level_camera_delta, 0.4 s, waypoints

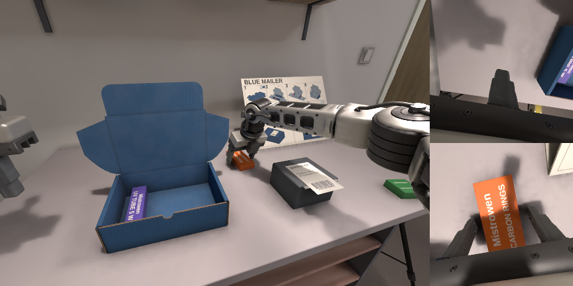R 93 327 545, -14 93 35, 93 0 36, 82. L -350 205 236, 0 100 0, 97 0 26, 0. Base. Camera 347, 0 44 90, 100 0 0

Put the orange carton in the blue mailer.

R499500500500500500469 L500500500500500500501 B500500500
